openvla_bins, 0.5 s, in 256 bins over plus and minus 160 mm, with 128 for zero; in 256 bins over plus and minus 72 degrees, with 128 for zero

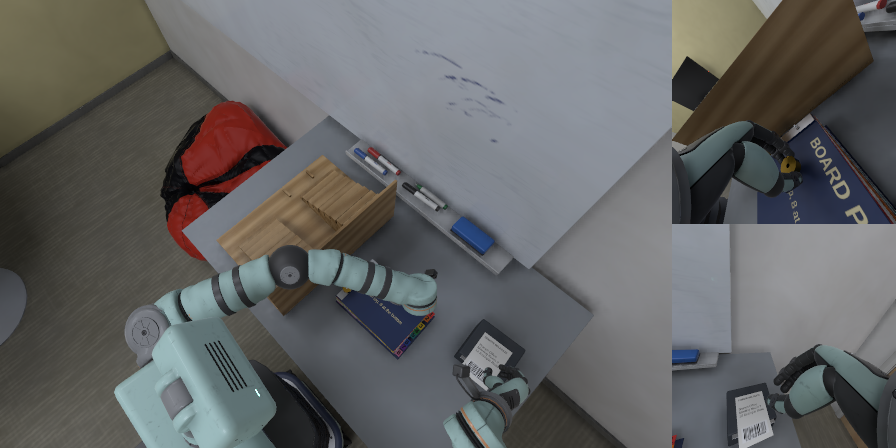R 306 281 772, 3 -6 100, 100 -9 -4, 12, tips 13 27 104, 18 52 105, 4 52 105. L 116 171 1072, 4 43 90, 82 50 -27, 18, tips 13 -25 104, 20 -55 105, 6 -56 105. Base. Camera 1872, -8 -45 -89

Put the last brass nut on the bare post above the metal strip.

128 128 128 128 128 128 40 128 128 128 128 128 128 128 128 128 109 86 131 125 105 83 9 127 128 128 128 128 128 128 128 128 128 128 128
